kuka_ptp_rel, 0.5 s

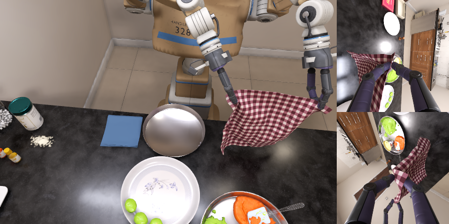R joints 134 -11 -115 61 -37 14 1, 560 116 321, 63 50 -60, -75 16 -65, 0, tips 0 -3 146, 0 11 148. L joints 145 22 -124 74 -76 9 -35, 571 343 345, 64 25 -72, 73 7 68, 0, tips 0 3 147, 0 -10 148. Torso joints 487. Camera 1024 -19 867, -58 -7 -81, -11 99 0

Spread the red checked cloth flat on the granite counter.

R: PTP_REL {A1 0.94, A2 -0.92, A3 -1.47, A4 -2.52, A5 0.85, A6 -0.25, A7 -2.45}
R: GRIP(0.3)
L: PTP_REL {A1 -0.30, A2 -1.88, A3 -2.99, A4 -3.16, A5 0.71, A6 1.84, A7 4.52}
